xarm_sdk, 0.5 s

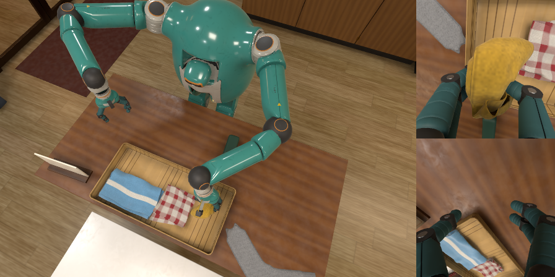R 411 -271 965, -1 0 -100, -87 49 1, 79, tips 0 -49 146, 12 48 147, -12 48 146. L 593 260 927, 8 20 -98, 8 -98 -20, 4, tips 0 16 144, 12 -4 147, -12 -5 147. Base. Camera 766 326 1878, -40 -18 -90, -41 91 0
right.set_servo_cartesian([410.6, -271.4, 964.6, 179.7, -0.3, -119.7])
right.set_gripper_position(534)
right.move_thumb(0.0, -48.7, 145.5)
right.move_index(11.5, 47.8, 146.6)
right.move_middle(-11.5, 47.5, 146.4)
left.set_servo_cartesian([592.7, 259.8, 926.7, -168.5, -5.6, 3.4])
left.set_gripper_position(29)
left.move_thumb(0.0, 16.4, 143.9)
left.move_index(11.5, -4.5, 146.7)
left.move_middle(-11.5, -5.4, 146.8)
base.move(0.0, 0.0, 0.0)

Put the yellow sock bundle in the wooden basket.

right.set_servo_cartesian([410.2, -271.3, 964.8, 179.6, -0.3, -119.7])
right.set_gripper_position(538)
right.move_thumb(0.0, -49.0, 145.5)
right.move_index(11.5, 48.1, 146.6)
right.move_middle(-11.5, 47.9, 146.4)
left.set_servo_cartesian([607.6, 252.3, 851.2, -167.5, -6.6, 0.4])
left.set_gripper_position(1)
left.move_thumb(0.0, -10.6, 130.1)
left.move_index(11.5, 17.4, 133.9)
left.move_middle(-11.5, 17.5, 133.9)
